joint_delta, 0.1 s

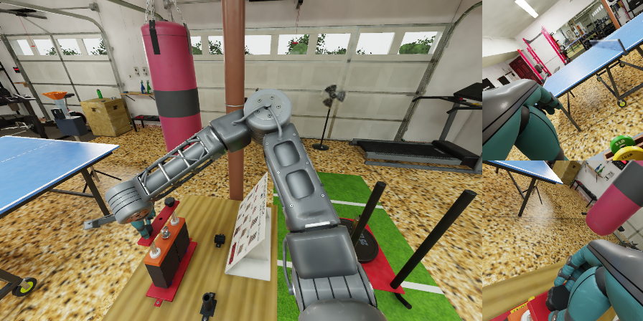R joints -19 132 9 116 81 -66 107, 500 -442 335, 1 0 -100, 50 -87 0, 33, tips 13 21 124, 24 68 126, 7 69 125, -10 43 56. L joints -9 76 18 137 45 -61 48, 499 341 366, 39 -1 -92, -92 0 -39, 96, tips 15 12 123, 21 -106 124, 4 -106 125, -13 -107 122. Torso joints 371. Base. Head -85 30. Camera 168 -90 801, 7 -86 -50, -100 -9 0

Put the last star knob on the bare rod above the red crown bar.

R482508520487518467536485t504516497i498492498m500494498r500500500 L500500500500500501500500 B500500500 E501500
